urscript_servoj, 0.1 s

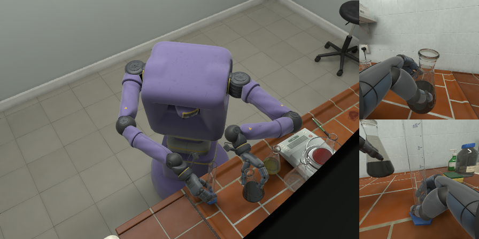R joints 95 -1 -86 65 -121 24 -103, 635 204 38, -7 77 -63, 94 26 21, 21, tips 17 22 105, 26 59 106, 7 59 106. L joints 104 54 -77 116 25 -106 130, 630 353 159, 74 6 -67, -20 -93 -30, 48, tips 19 -5 106, 26 -69 106, 7 -69 106. Torso joints 213. Camera 1330 244 1291, -64 -15 -75, -20 98 -3
servoj([1.6504, -0.0210, -1.5039, 1.1316, -2.1067, 0.4185, -1.7971]) # right
rq_move(189) # right
set_thumb([0.017, 0.022, 0.105]) # right
set_index([0.026, 0.059, 0.106]) # right
set_middle([0.007, 0.059, 0.106]) # right
servoj([1.8071, 0.9449, -1.3399, 2.0172, 0.4337, -1.8503, 2.2618]) # left
rq_move(106) # left
set_thumb([0.019, -0.005, 0.106]) # left
set_index([0.026, -0.069, 0.106]) # left
set_middle([0.007, -0.069, 0.106]) # left
set_torso([0.213])

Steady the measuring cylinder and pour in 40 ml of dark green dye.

servoj([1.6467, -0.0228, -1.5059, 1.1276, -2.1040, 0.4168, -1.7994]) # right
rq_move(237) # right
set_thumb([0.015, 0.030, 0.103]) # right
set_index([0.026, 0.053, 0.104]) # right
set_middle([0.007, 0.057, 0.105]) # right
servoj([1.8627, 0.9138, -1.3875, 1.9918, 0.3532, -1.7931, 2.1389]) # left
rq_move(152) # left
set_thumb([0.017, -0.047, 0.095]) # left
set_index([0.026, -0.041, 0.095]) # left
set_middle([0.007, -0.053, 0.102]) # left
